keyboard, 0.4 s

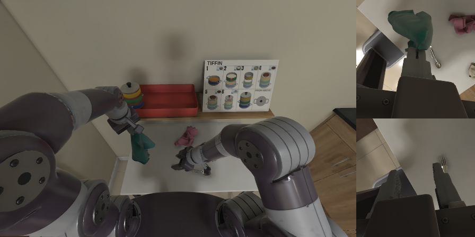R -5 629 277, -53 83 19, 34 0 94, 50. L -195 456 339, 0 98 22, 75 -14 65, 2. Base. Head 0 48. Camera 950, 0 74 67, 100 0 0

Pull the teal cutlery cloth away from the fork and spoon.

R> a11 r7 s2 i1 e1 j4 L> w1 q14 l3 x2
